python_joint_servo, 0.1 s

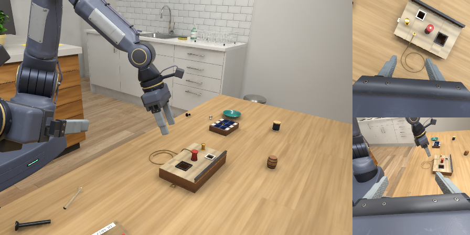R joints 7 31 5 86 44 84 68, 468 -74 1071, -19 91 -36, 98 19 -6, 110. L joints -40 31 -58 106 12 30 173, 508 293 928, 36 9 -93, 24 -97 0, 66. Torso joints 469. Camera 860 -376 1268, -40 83 -38, 89 45 5
right.servo_j([0.122, 0.533, 0.092, 1.507, 0.772, 1.461, 1.195])
right.gripper.move(0.110)
left.servo_j([-0.694, 0.544, -1.021, 1.856, 0.211, 0.519, 3.013])
left.gripper.move(0.066)
torso.move(0.469)

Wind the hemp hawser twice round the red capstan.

right.servo_j([0.122, 0.533, 0.092, 1.506, 0.772, 1.461, 1.196])
left.servo_j([-0.663, 0.571, -1.020, 1.879, 0.291, 0.477, 2.930])
left.gripper.move(0.026)
